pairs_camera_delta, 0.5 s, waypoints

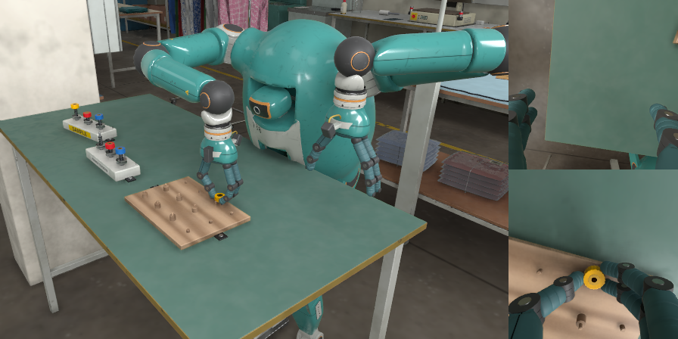R -81 59 1038, -1 90 43, 86 23 -46, 17, tips 0 -18 145, 12 16 146, -12 15 146. L 175 11 893, -2 90 43, -74 -30 60, 126, tips 0 75 145, 12 -74 147, -12 -74 147. Camera 531, 2 -90 -43

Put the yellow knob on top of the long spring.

R: position x=-108 y=-73 z=+53 rotation rx=+0.0 ry=-28.9 rz=-13.8 grip=-14 thumb thumb_x=+0 thumb_y=+6 thumb_z=-2 index index_x=+0 index_y=-3 index_z=-1 middle middle_x=+0 middle_y=-5 middle_z=-2
